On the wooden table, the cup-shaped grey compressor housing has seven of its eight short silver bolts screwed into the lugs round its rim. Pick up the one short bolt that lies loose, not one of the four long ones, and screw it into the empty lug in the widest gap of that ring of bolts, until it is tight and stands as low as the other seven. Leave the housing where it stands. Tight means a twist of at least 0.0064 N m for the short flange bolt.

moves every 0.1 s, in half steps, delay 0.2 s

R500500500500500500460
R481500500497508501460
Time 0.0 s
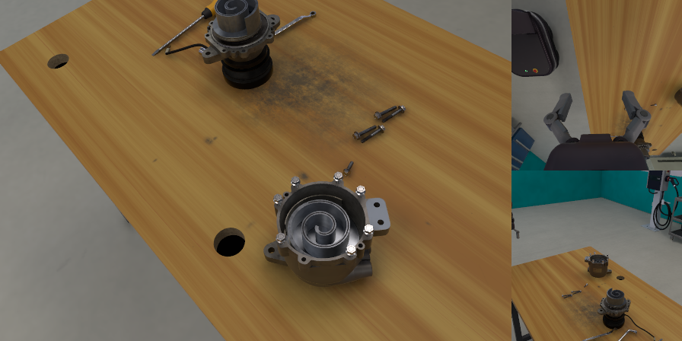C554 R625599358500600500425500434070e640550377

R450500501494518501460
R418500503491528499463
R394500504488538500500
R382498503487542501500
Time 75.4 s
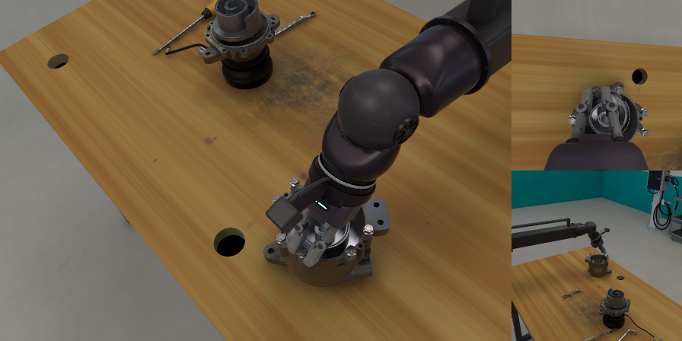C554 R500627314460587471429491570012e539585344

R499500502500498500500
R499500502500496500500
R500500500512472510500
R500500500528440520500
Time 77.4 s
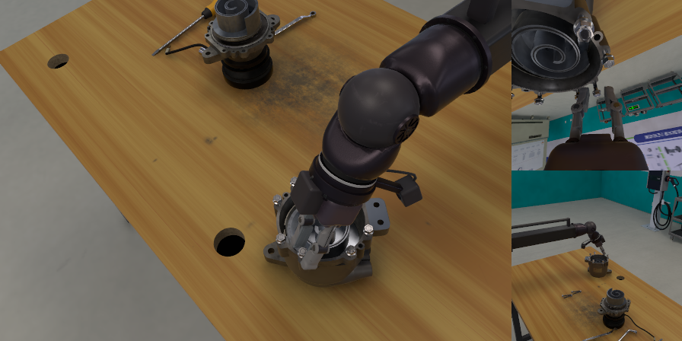C554 R500627314460587470546491412022e539585344

R499498502537418528500
R499500502538416529500
R500500500538418529500
R500500500537418528500
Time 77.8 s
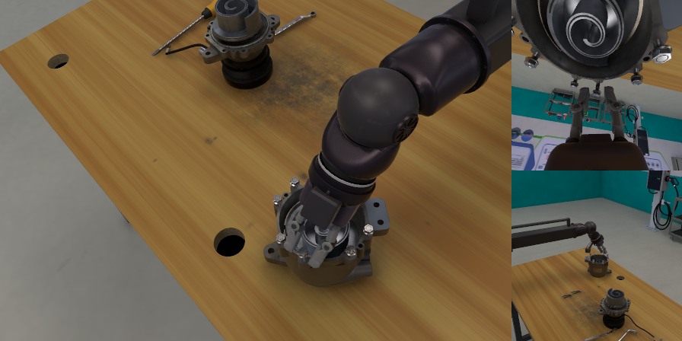C554 R500627314460587470587525458022e539585344

R500500500538418526500
R500500500538418529500
R500500500538418529500
R502500501537418528500
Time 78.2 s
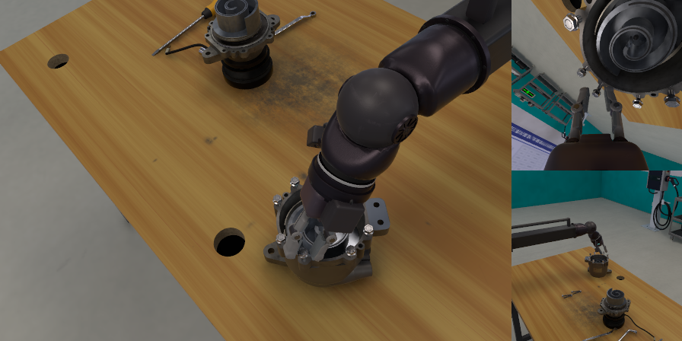C554 R500627314460587470585547525022e539585344

R500500500538418526500
R500500500538416526500
R500498500537416528500
R499498502537418528500
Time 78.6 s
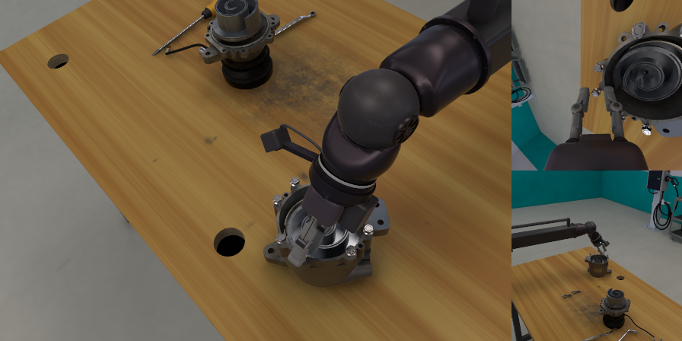C554 R500627314461587470540545580022e539585344

R500500500538418529500
R500500500538418529500
R500500500535420527500
R499500502524446518500
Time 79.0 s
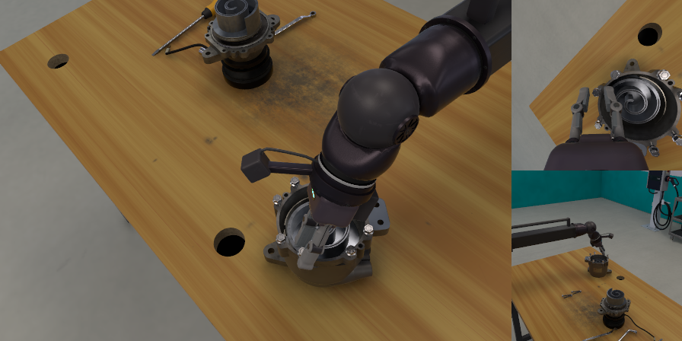C554 R500627314460587471476521595022e539585344

R500500500510478506500
hold
hold
R499500502500500500488
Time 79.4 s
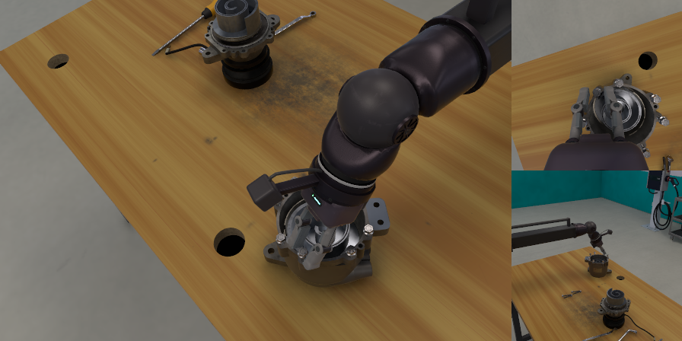C554 R500627314461587470452508587022e539585344

hold
hold
hold
R500498500498504499500
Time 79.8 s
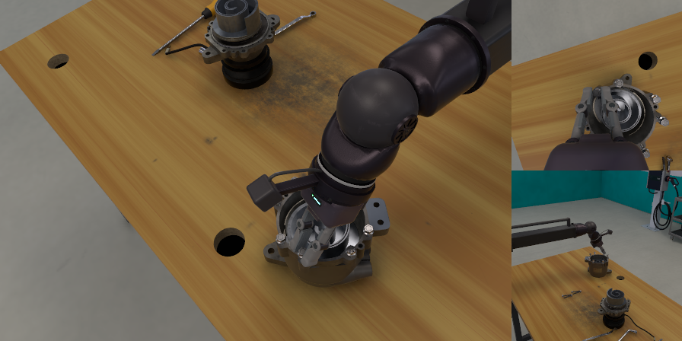C554 R500627314461587470452508587012e539585344

R500498500486528491497
R500500500472560480500
R502500501464578475500
R502500501462580474500
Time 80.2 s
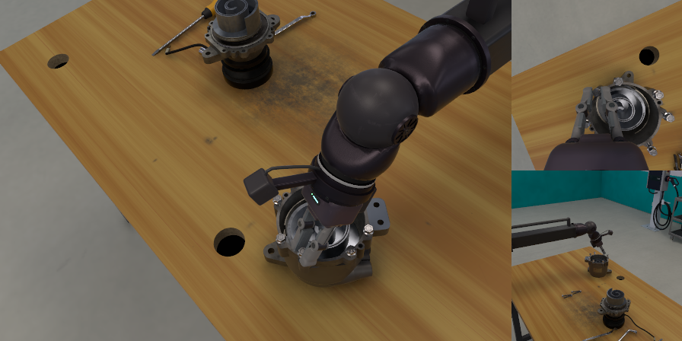C554 R500627314460587470473520594012e539585344

R502500501463580472500
R500498500463582472500
R500500500463582472500
R499500502462580474500
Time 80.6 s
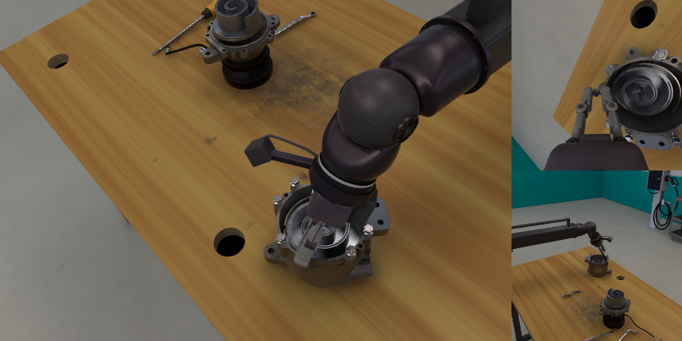C554 R500627314460587470537545582012e539585344

R499500502462580474500
R501500503463582472500
R501500503463582472500
R501500503463580472500
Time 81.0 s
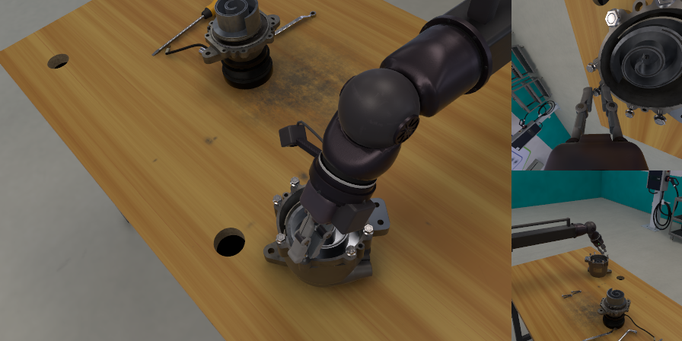C554 R500627314460587470582548529012e539585344

R501500503463580472500
R501500503463582472500
R502500501463582472500
R500500500463580472500
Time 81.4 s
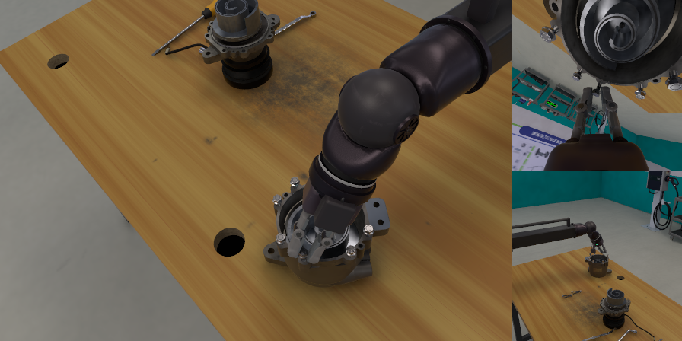C554 R500627314460587470589528463012e539585344

R500498500462580471500
R500498500462582471500
R502498501463582472500
R502498501463582472500
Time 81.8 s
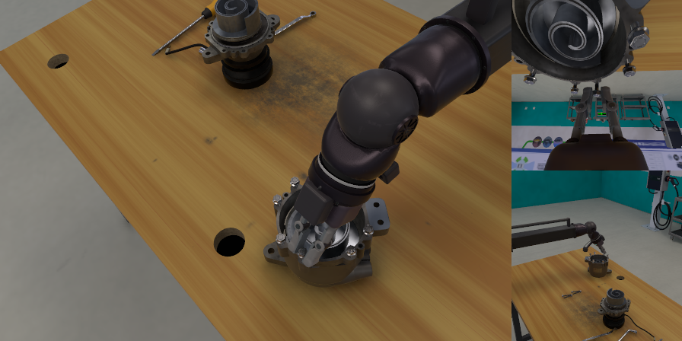C554 R500627314460587470552495415012e539585344

R502500501462580474500
R500500500462580474500
R500500500463582472500
R500498500463582472500
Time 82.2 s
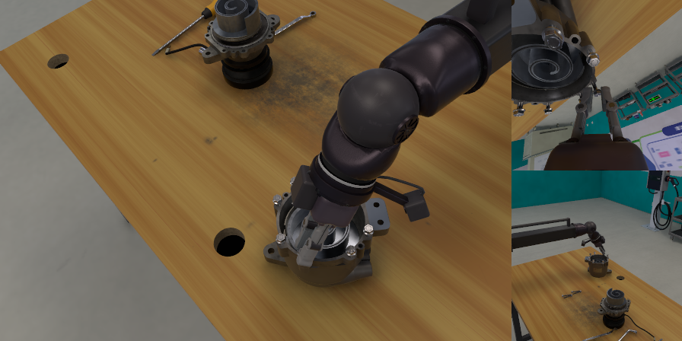C554 R500627314460587470491464407012e539585344

R500498500463580472500
R499498502462580474500
R499500502462582474500
R501500503462582474500
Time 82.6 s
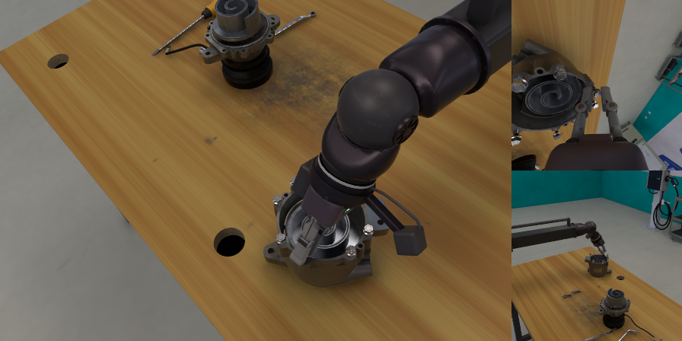C554 R500627314461587471433451444012e539585344

R501500503463580472500
R501500503463580472500
R501498503463582472500
R502498501463582472500
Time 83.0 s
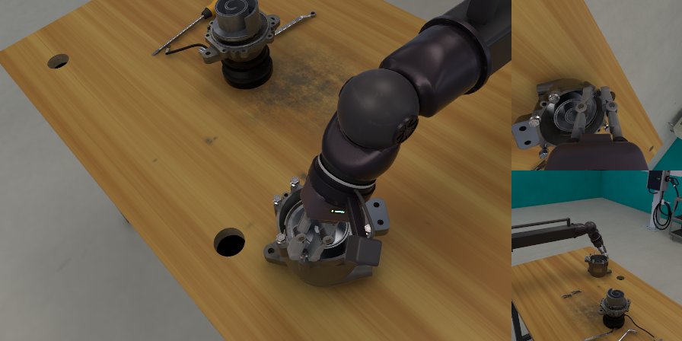C554 R500627314460587470408461508012e539585344

R502498501463582472500
R502500501467572477500
R500500500482540487500
R500500500493512496510
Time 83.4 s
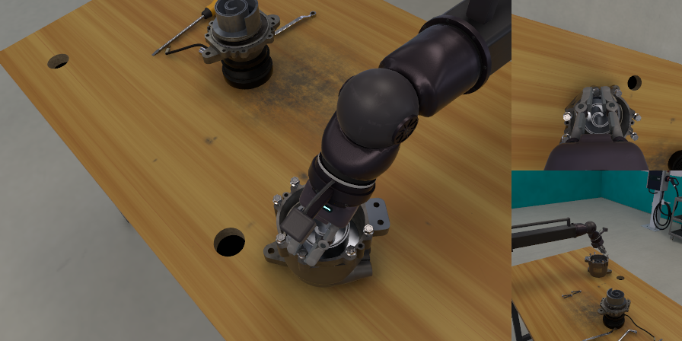C554 R500627314460587470426488566012e539585344

hold
hold
hold
R500500500505490503500
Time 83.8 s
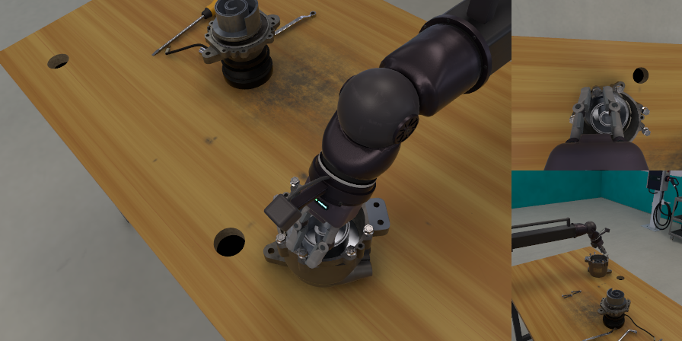C554 R500627314460587470429492570022e539585344

R500500500519458515500
R500500500533430523500
R499500502537418528500
R499500502537418528500
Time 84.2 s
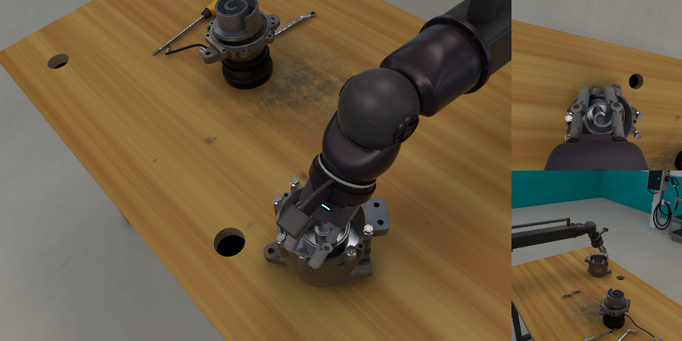C554 R500627314460587471414476545022e539585344

R500500500537418528500
R500500500537418528500
R500500500538418529500
R500500500538418529500
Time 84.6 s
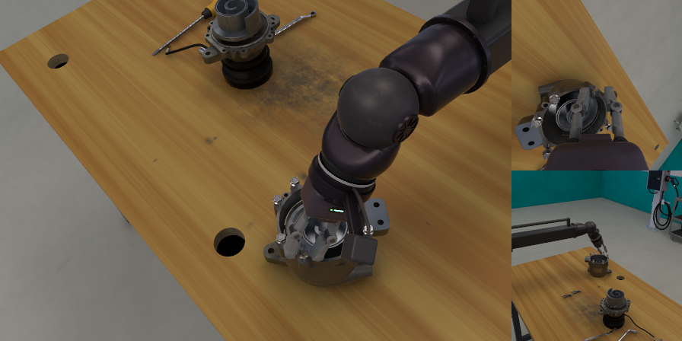C554 R500627314460587470414453478022e539585344

R500500500538418526500
R500500500538416526500
R499500502537416528500
R500500500537418528500
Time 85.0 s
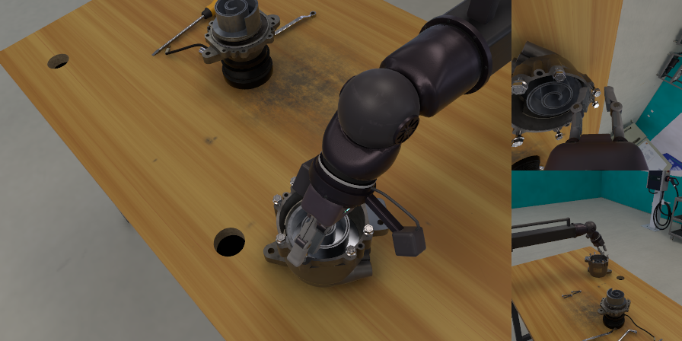C554 R500627314460587470457454422022e539585344

R500500500537418528500
R500500500538418529500
R501500503538418529500
R502500501538418526500
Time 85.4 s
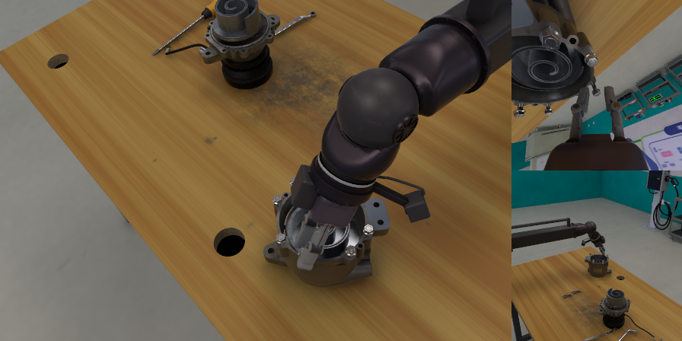C554 R500627314460587470529481406022e539585344

R500500500538418526500
R498500499538416529500
R500500500538416529500
R500500500537418528500
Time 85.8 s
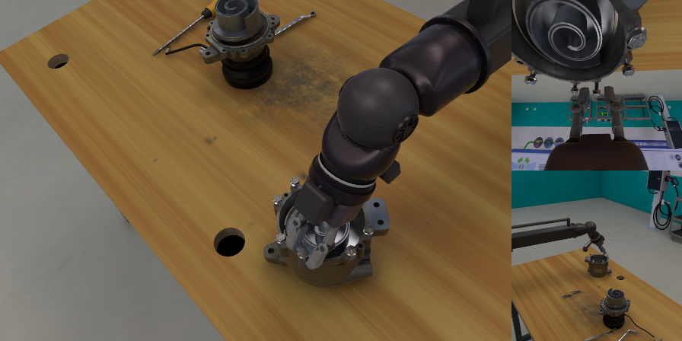C554 R500627314460587470575512435022e539585344

R500500500537418528500
R500500500537418528500
R500500500537418528500
R499500502538418529500
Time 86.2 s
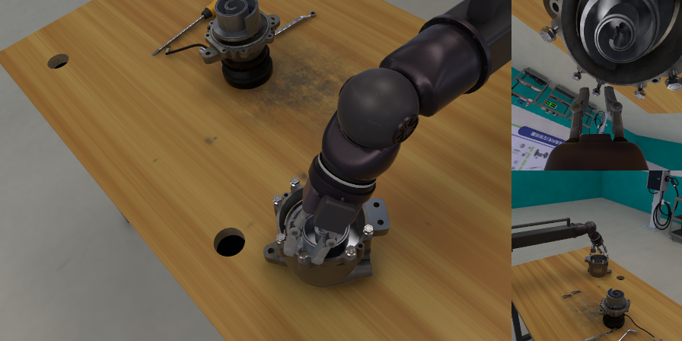C554 R500627314460587470591541497022e539585344

R499500502538418529500
R500500500537416528500
R500500500538418526500
R500500500538418529500
